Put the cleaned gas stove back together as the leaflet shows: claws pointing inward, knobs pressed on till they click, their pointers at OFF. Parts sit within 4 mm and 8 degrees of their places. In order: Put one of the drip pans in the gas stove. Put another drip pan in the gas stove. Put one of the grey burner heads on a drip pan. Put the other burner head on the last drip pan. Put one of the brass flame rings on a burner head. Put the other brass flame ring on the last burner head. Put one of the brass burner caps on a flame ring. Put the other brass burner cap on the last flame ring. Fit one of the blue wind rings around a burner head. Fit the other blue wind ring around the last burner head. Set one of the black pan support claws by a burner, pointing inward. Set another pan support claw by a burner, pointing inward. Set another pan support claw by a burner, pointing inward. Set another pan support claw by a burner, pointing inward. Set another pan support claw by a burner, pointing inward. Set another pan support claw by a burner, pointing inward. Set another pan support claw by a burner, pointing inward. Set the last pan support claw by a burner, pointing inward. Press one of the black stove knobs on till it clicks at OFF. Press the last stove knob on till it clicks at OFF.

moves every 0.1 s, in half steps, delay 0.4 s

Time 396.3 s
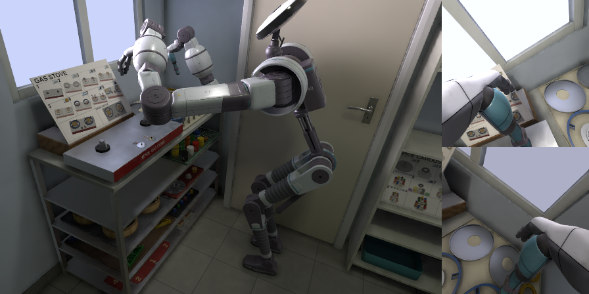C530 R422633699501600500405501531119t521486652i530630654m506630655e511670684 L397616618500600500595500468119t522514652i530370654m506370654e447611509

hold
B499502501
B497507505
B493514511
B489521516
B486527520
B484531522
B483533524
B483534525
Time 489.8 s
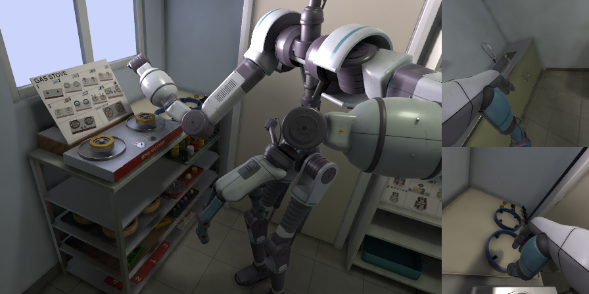C530 R423655636497600506570498571040t522528654i530588655m506589655e483641539 L517616369500600500590500544119t522514652i530370654m506370654e654552362

R538510608503534500500e450456566
R538510608503534500500e444440565
R538512608504532499500e457450581
R536510607506532501500
R538512608504534499500e478460604
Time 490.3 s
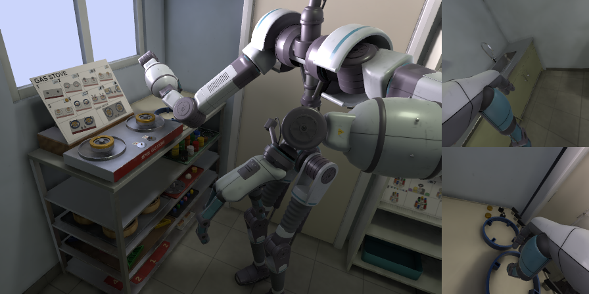C530 R433658665499600509589497546040t522528653i530588655m506589655e472634555 L517616369500600500590500544119t522514652i530370654m506370654e654552362

R538510608503534500500e475444607
R536510607503532500500e490448616
R536516607503532500500e507464625
R537520604504532502500e520466627
R531530590504528502500
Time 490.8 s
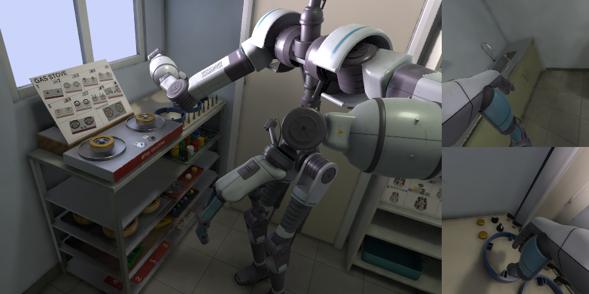C530 R443662694503599511599495517040t522528653i530588655m506589655e462622579 L517617369500600500590500544119t522514652i530370654m506370654e654552362

R523532571501522502500
R515534542501512502500
R507526518501504502500
R500516503
R500506500
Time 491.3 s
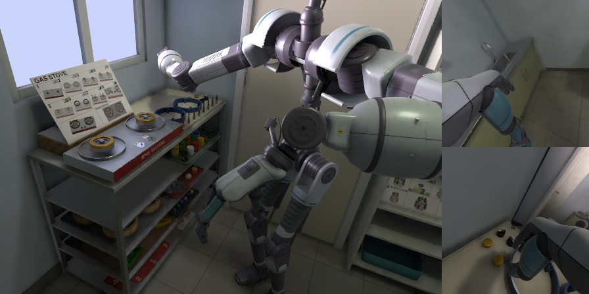C530 R452666719506599512599495489040t522528653i530588655m506589655e464610611 L516616369500600500590500544119t522514652i530370654m506370654e654551362

hold
R501502502
hold
hold
hold
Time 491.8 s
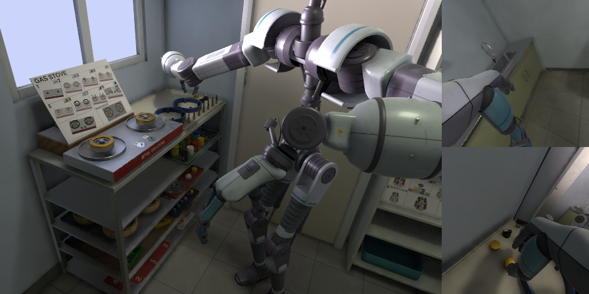C530 R455672727507599512598496481040t522528653i530588655m506589655e468609620 L517616369500600500590500544119t522514652i530370654m506370654e654552362

R498512501
R498524501
R500534503
R498538501
R498534501
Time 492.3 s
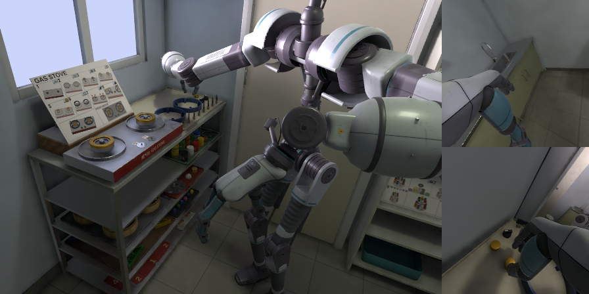C530 R455673727506599512598496482040t522528653i530588655m506589655e468609620 L517616369500600500590500544119t522514652i530370654m506370654e654552362

R500526500t500502500i500497500m500497500
R500518500t500505500i500494500m500494500
R500514500t500505500i500494500
Rt500505500i500494500m500494500
Rt500505500i500494500m500495500
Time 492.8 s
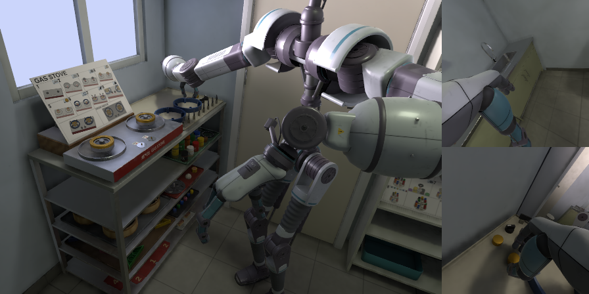C530 R454681727507599512598496482040t522528653i530588655m506589655e471611623 L517616369500600500590500544119t522514652i530370654m506370654e654552362

Rt500501500i500493500m500494500
R497508500t500504499i500497499m500499499
Rt501511497i500493497m500497498
Rt502519495i500490496m500496498
Rt501520494i500489496m500495498
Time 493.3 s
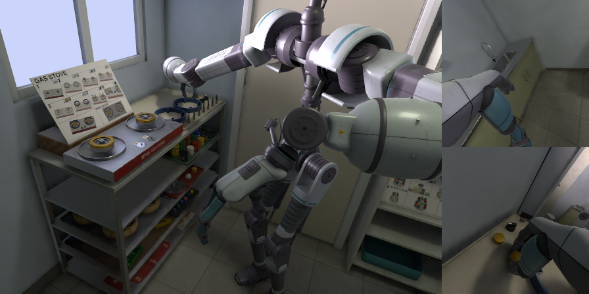C530 R455683727507599512598496482028t522533654i530580655m506582655e472611624 L517616369500600500590500544119t522514652i530370654m506370654e654552362

R500506500502500499500t501519495i500488497m500494499
hold
hold
R499500498
R499494498
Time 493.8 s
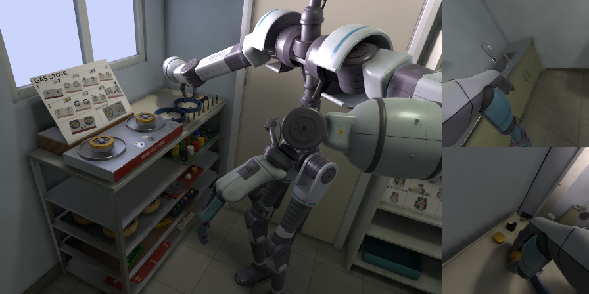C530 R455683728506599513598496482024t522535653i530578654m505580654e471611624 L517616369500600500590500544119t522514652i530370654m506370654e654552362

R500482500
R500470500
R497458490500498500500e479492473
R493450475500492500500e470498450
R482450445500482500500
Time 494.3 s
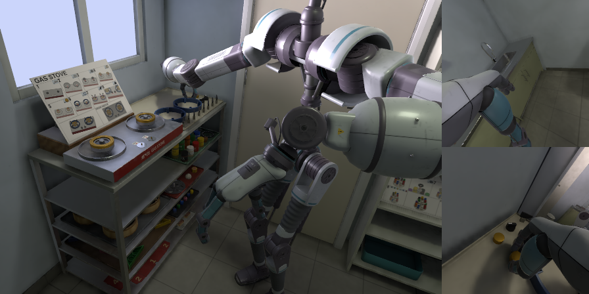C530 R454683727507599513598496482024t521535653i531577655m505581655e471612623 L517616369500600500590500544119t522514652i530370654m506370654e654552362

R472452420500472500500
R466462399502466499500t502518495m501493497
R464470393502464499500
R462480392500464497500
R464484393500464497500e499528370
